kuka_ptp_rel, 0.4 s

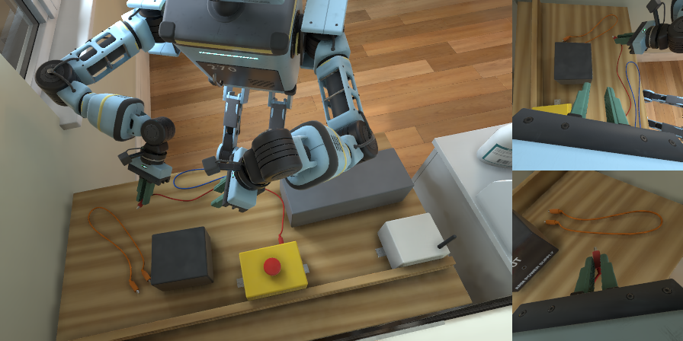R joints 119 37 -102 120 -141 90 104, 559 -174 72, 67 -20 -71, -28 -96 1, 12. L joints 105 23 -38 83 -94 101 -28, 590 97 265, 9 -60 -80, -99 -14 0, 25. Torso joints 362. Base. Camera 853 280 869, -48 -17 -86, -23 97 -6

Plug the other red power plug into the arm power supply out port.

R: PTP_REL {A1 0.05, A2 0.12, A3 0.02, A4 0.33, A5 -0.05, A6 0.17, A7 0.13}
R: GRIP(0.0)
L: PTP_REL {A1 -0.01, A2 0.07, A3 0.05, A4 0.41, A5 0.04, A6 0.04, A7 0.30}
SET_base({forward 24.1, left 24.8, turn_left -7.13})
